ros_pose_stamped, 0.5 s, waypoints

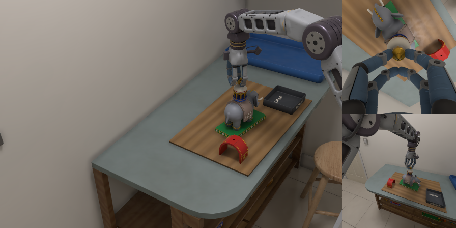R 914 -231 229, 1 -1 -100, -70 71 -1, 18, tips 18 -17 147, 18 17 147, -18 4 143, -18 -7 143. Base. Camera 244 1106 1131, 49 -66 -58, -82 -57 -5
pose: {position: {x: 0.9137, y: -0.2308, z: 0.2286}, orientation: {x: -0.379, y: 0.925, z: -0.004, w: 0.003}}
gripper: {position: 0.0182}
thumb: {thumb_x: 0.0185, thumb_y: -0.0171, thumb_z: 0.1469}
index: {index_x: 0.0184, index_y: 0.0171, index_z: 0.1467}
middle: {middle_x: -0.0184, middle_y: 0.0042, middle_z: 0.1427}
ring: {ring_x: -0.0184, ring_y: -0.0071, ring_z: 0.1431}
base: {forward: 0.0000, left: 0.0000, turn_left: 0.000}

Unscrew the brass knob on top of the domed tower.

pose: {position: {x: 0.9109, y: -0.2285, z: 0.2290}, orientation: {x: -0.480, y: 0.877, z: -0.003, w: 0.004}}
gripper: {position: 0.0034}
thumb: {thumb_x: 0.0185, thumb_y: -0.0080, thumb_z: 0.1438}
index: {index_x: 0.0184, index_y: 0.0052, index_z: 0.1427}
middle: {middle_x: -0.0184, middle_y: -0.0008, middle_z: 0.1407}
ring: {ring_x: -0.0184, ring_y: -0.0011, ring_z: 0.1411}
base: {forward: 0.0000, left: 0.0002, turn_left: 0.000}
